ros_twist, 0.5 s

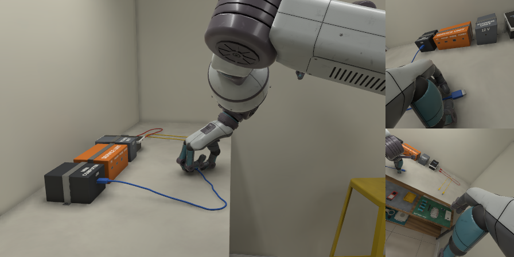R 382 -579 274, 0 0 -100, 100 0 0, 119, tips 21 -14 152, 30 130 154, 6 130 155. L 740 -163 -2, 12 -13 -98, -71 -71 0, 7, tips 24 -39 133, 26 -78 135, 9 -55 93. Base. Camera 487 717 337, 29 -93 -22, -96 -29 0

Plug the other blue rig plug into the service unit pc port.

right_twist: {linear: {x: 0.000, y: 0.000, z: 0.000}, angular: {x: 0.00, y: 0.00, z: 0.00}}
right_gripper: {position: 0.119}
right_thumb: {thumb_x: 0.000, thumb_y: 0.000, thumb_z: 0.000}
right_index: {index_x: 0.000, index_y: 0.000, index_z: 0.000}
right_middle: {middle_x: 0.000, middle_y: 0.000, middle_z: 0.000}
left_twist: {linear: {x: 0.000, y: 0.000, z: 0.000}, angular: {x: 0.00, y: 0.00, z: 0.00}}
left_gripper: {position: 0.000}
left_thumb: {thumb_x: 0.000, thumb_y: -0.010, thumb_z: 0.000}
left_index: {index_x: 0.002, index_y: 0.016, index_z: 0.000}
left_middle: {middle_x: 0.000, middle_y: 0.000, middle_z: 0.000}
cmd_vel: {linear: {x: 0.000, y: 0.000}, angular: {z: 0.000}}
